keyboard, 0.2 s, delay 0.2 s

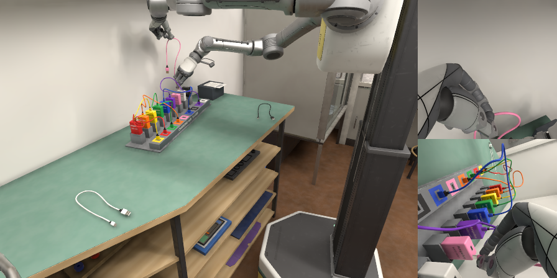R -174 409 1335, -58 80 15, -29 -4 -96, 0, tips 17 41 133, 18 56 135, 7 48 68, -11 46 60. L -191 181 1322, 38 82 43, 74 0 -67, 0, tips 19 -47 124, 20 -57 125, 7 -48 68, -11 -46 60. Base. Camera 1373, -2 48 88, 100 4 0

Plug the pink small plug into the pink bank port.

R> a4 f2 s4 e1 l2 thumb -1 1 1 L> a3 f2 s4
